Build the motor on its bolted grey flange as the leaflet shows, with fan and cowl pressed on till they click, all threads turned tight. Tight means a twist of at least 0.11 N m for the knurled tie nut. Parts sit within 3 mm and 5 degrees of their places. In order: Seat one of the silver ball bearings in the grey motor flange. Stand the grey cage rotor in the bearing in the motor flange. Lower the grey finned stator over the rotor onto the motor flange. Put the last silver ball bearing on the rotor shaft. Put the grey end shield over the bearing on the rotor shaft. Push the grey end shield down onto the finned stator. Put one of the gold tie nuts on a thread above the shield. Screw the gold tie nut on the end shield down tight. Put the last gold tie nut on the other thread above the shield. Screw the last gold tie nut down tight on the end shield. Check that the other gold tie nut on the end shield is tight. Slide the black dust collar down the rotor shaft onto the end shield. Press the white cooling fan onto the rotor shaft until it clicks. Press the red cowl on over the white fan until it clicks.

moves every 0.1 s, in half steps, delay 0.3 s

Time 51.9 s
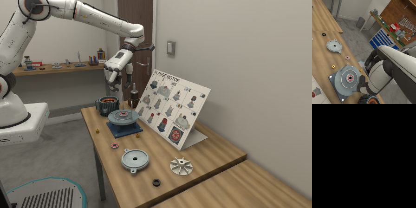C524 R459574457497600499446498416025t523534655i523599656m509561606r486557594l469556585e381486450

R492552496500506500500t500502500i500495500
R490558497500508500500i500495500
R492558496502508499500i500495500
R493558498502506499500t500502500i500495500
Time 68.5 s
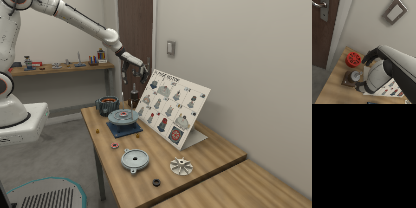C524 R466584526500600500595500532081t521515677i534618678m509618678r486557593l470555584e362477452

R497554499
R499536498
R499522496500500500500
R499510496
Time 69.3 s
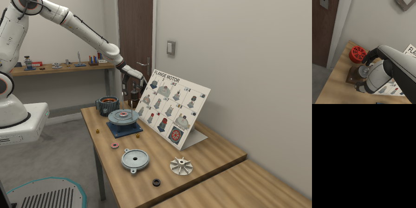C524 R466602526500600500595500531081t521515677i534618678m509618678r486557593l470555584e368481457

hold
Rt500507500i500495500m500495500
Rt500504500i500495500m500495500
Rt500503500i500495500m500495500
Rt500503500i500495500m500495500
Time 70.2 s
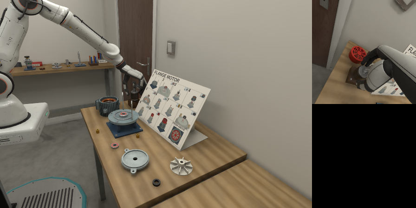C524 R466602526500600500595500531063t521524677i534608678m509608678r486557593l470555584e368481457

Rt500504500i500495500m500495500
Rt500504500i500495500m500495500
Rt500501500i500499500m500499500
Rt501514497i499494498m500494498r500500498l500501499
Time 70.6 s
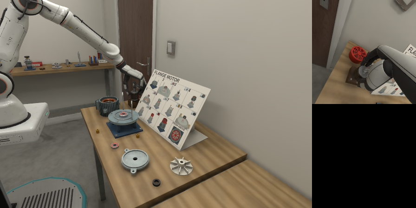C524 R466602526500600500595500531051t522529677i534601678m509602678r486557593l470555584e368481457

Rt502528493i498487497m500488496r500500496l501501496
Rt503537489i498482495m499483493r500500496
Rm499483494r500500496l501501496
Rt503536489i498480495m499481494r500500496l501501497
Rm500482494r500501496l501501497
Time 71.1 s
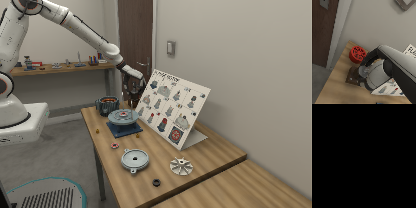C524 R466602526500600500595500531046t522532676i534600678m509600678r486557592l470556583e368481457

Rr500501496l500501497
hold
R497490499r500501496l500501497
R497480499
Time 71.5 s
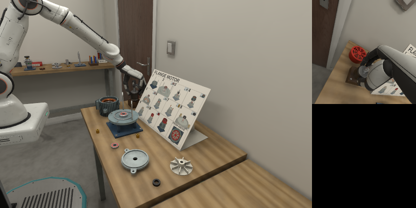C524 R466602526500600500595500531045t521533676i534599678m509600678r486558586l470557578e368481457

R497458499r499501497l500501497
R499432498
R499410485r499502498
R496410463500496500500
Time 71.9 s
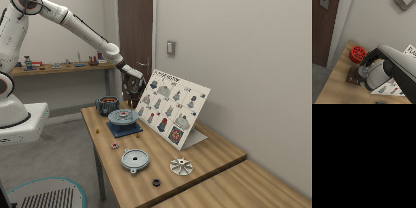C524 R466601526499600500595501531045t522533676i534599678m509600678r486559582l470558574e368481457

R495418443500494500500
R492430429500492500500
R492436422500490500500
R492438422500488500500
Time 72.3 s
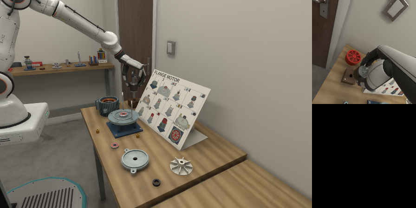C524 R466585521500600500594500533045t522533676i534599678m509600678r485560580l469559573e361476451

R492440422499488503500
R492440422499486503500
R493440420500486500500
R493442420500486500500
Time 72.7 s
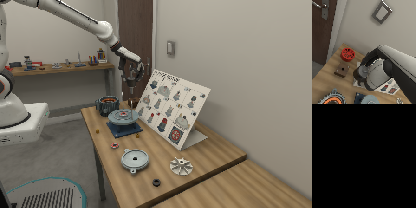C524 R464573505501600501592499540045t522533676i534599678m509600678r485560580l469559573e352472441

R492442422498486501500
R493442424498484501500
R493444420498484501500
R492452416499486503500
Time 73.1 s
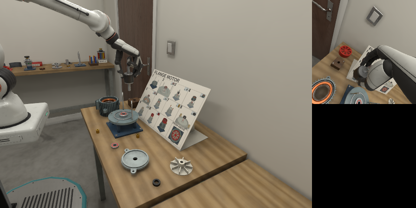C524 R463561489501600501587499550045t522533676i534599678m509600678r485560580l469559573e343470434

R491470414499486503500
R491494414498486501500
R493526426498488501500
R494556447499488503500
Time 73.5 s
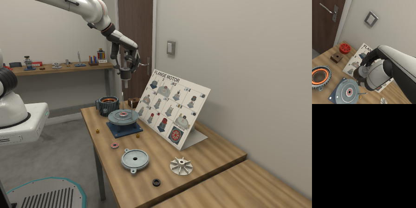C524 R462552471501600500580499560045t522533676i534599678m509600678r485560580l469559573e337469431

R495576468499490503500
R499580484498492501500
R498572494500494500500
R497556499500496500500
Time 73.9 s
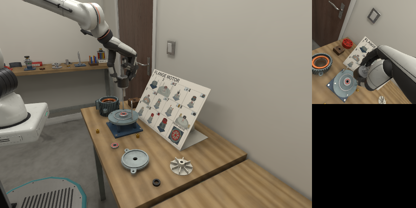C524 R460561458500600500574499567045t521533676i534599678m509600678r485560580l469559573e338469430

R497538499
R497522499
R497510499
hold
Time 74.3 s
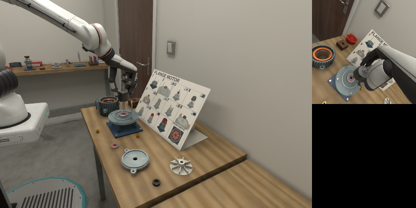C524 R460577457500600500571500571045t521533676i534599678m509600678r485560580l469559573e345470430

hold
hold
hold
hold
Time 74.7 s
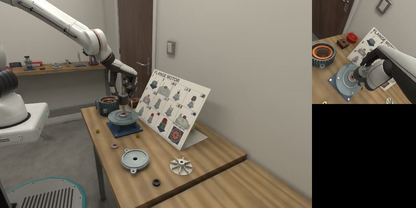C524 R460580456500600500571500570045t522533676i534599678m509600678r485560580l469559573e347470430

R498492501
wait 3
R496494499
R494496500t504536489r500501499
R494498500
R494498500
R494500500
R496502499
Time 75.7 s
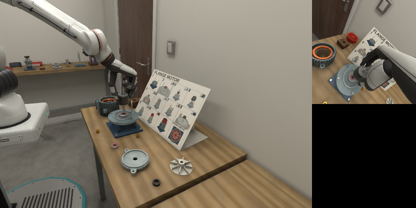C524 R460580457500600500571500570045t522533676i534599678m509600678r486560580l469559573e347470430

R497502499
R499502498
R497502499
R497502499
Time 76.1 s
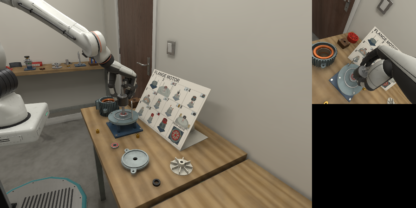C524 R459582457500600500571500570045t522533676i534599678m509600678r486561580l469559572e347470430

R498500501
R498500501
R497502499
R497502499
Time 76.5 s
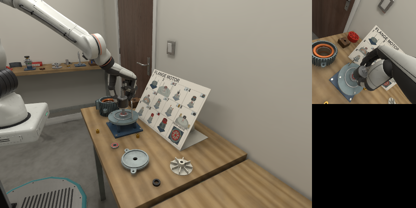C524 R459585457500600500571500570045t522533676i534599678m509600678r486561580l469559572e348471430

R497502499
R497502499
R497502499
R497502499
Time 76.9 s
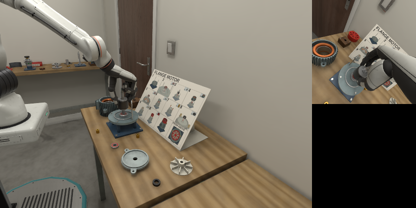C524 R459587457500600500571500570045t522533676i534599678m509600678r486561580l469559572e349471430

R497502499
R498502501
R500502500
R499502498
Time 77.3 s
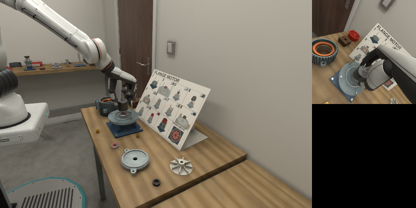C524 R459588457500600500571500570045t522533676i534599678m509600678r486561580l469559572e350471430

R497500499
R497500499
R497502499
R497502499
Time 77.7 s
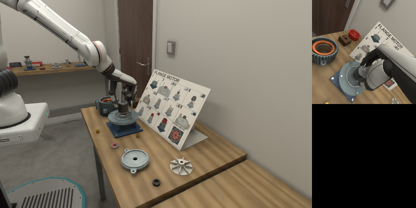C524 R459591457500600500571500570045t522533676i534599678m509600678r486561580l469559572e352471430

R497492499
hold
hold
hold
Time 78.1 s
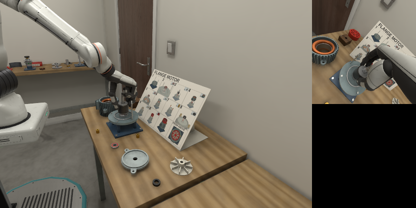C524 R459592457500600500571500570045t522533676i534599678m509599678r486561580l469559572e353471430

R498492501
hold
R498498501t503526494i498486497m500487496
Rt501508499i499496499m500496499
Rt500499500i500501500m500501500
Rt500499500i500501500m500501500
Rt500499500i500502500m500502500
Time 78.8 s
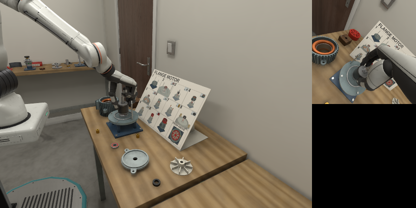C524 R459592457500600500571500570045t522532676i534599678m509599678r486561580l469559572e353471430

Rt500499500i500502500m500502500
Rt500494500i500506500m500506500r500499502l500499502
R497500499t500489500i500511500m500511500r500498506l500499504
Rt500491500r500498505l500498504
Rm500505500r500498509l501498508
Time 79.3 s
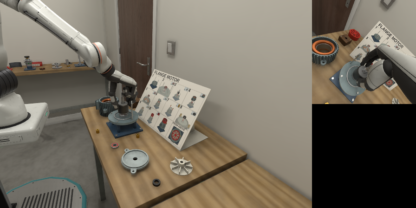C524 R459592457500600500571500570051t522529677i534602678m509602678r486561580l469559572e352471430

Rt500499500
Rr500499507l500500504
R497496499r500500503l501500502
R497488499r500500503l501500502
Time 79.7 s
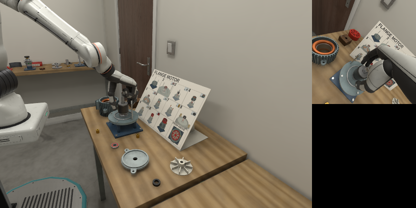C524 R459592457500600500571500570071t522520677i534613678m509613678r486558586l469557578e352471430

R500478500
R500464500l500499502
R499450498
R497436499
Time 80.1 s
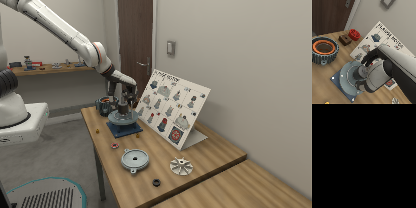C524 R459592457500600500571500570072t522520677i534613678m509613678r486557593l469556583e352471430

R497432499
R500436500
R500448500
R500464500
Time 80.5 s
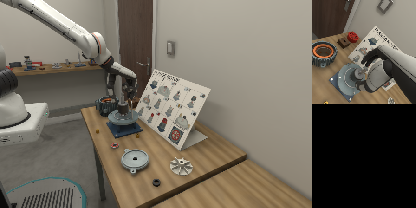C524 R459581457500600500571500570072t522520677i534613678m509613678r486557594l469555585e347470430

R497478499
R497490499
hold
hold
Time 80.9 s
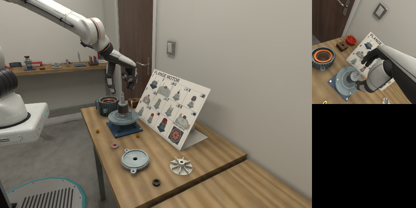C524 R459570457500600500571500570072t522520677i534613678m509613678r486557594l469555585e342470430

hold
R500498500
hold
R500500500
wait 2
R496498501
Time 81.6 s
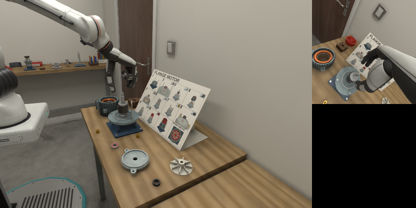C524 R459569457500600500571500570072t522520677i534613678m509613678r486557594l469555585e342470430

R491498510t500494500i499506500m500506500
R481502524500504500500t500489500i499512500m500512500
R467512545500510500500t500484500i500516500m500516500
R456524562500518500500t500483500i500517500m500517500
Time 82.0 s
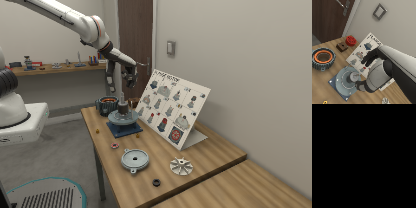C524 R459569457500600500571500570072t522520677i534613678m509613678r486557594l469555585e342470430

R455532565500522500500t500482500i500517500m500517500
R456532562502524499500t500483499i500517500m500517500
R460530556502524499500t500487498i500512499m500514499
R465526546500522500500
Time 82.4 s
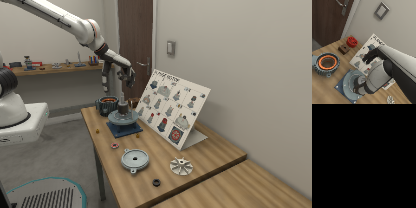C524 R452573468499600500578501563111t521501677i534633678m509632678r486557594l469555585e336469430

R471522540500518500500
R473522539502518499500
R473522539502518499500
R471522540503516501500
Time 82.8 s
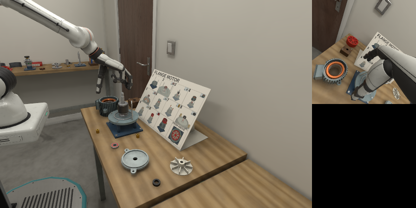C524 R444580479500600499587501549136t521485675i534648677m509649678r486557594l469555585e330469429

R473522539503514501500i500501500
R471526540501514502500
R471528540500514500500
R472532542502512499500
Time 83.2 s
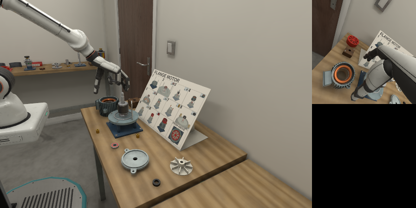C524 R438584488500600500593500538136t521485675i534648677m509649677r486557594l469555585e329469428

R476530536
R483524523500502500500
R491516510
hold
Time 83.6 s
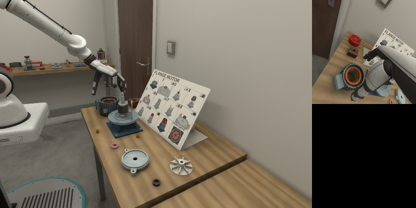C524 R432590496500600500596500529136t521484675i534647678m509649677r486557594l469555585e332469429

R499500498
hold
hold
hold
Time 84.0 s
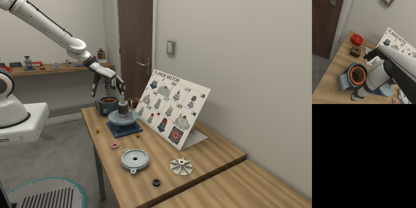C524 R430594499500600500596500529136t521484675i534647678m509649677r486557594l469555585e335469431

hold
R501498497
hold
hold
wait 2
